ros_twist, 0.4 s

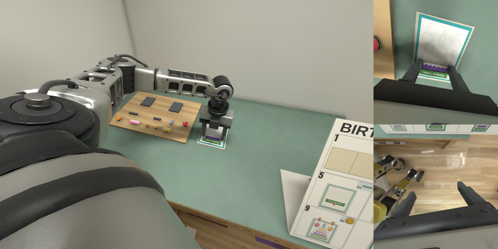R 319 -271 1037, 0 0 -100, 71 -71 0, 100. L 447 309 867, 0 0 -100, 51 -86 0, 63. Base. Head 49 44. Camera 94 62 1323, 47 55 -69, 75 -66 0

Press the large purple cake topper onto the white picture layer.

right_twist: {linear: {x: 0.000, y: 0.000, z: 0.000}, angular: {x: 0.00, y: 0.00, z: 0.00}}
right_gripper: {position: 0.100}
left_twist: {linear: {x: 0.000, y: -0.006, z: 0.022}, angular: {x: -0.06, y: 0.03, z: 0.02}}
left_gripper: {position: 0.023}
cmd_vel: {linear: {x: 0.000, y: 0.000}, angular: {z: 0.000}}
head: {pan: 0.00, tilt: 0.00}
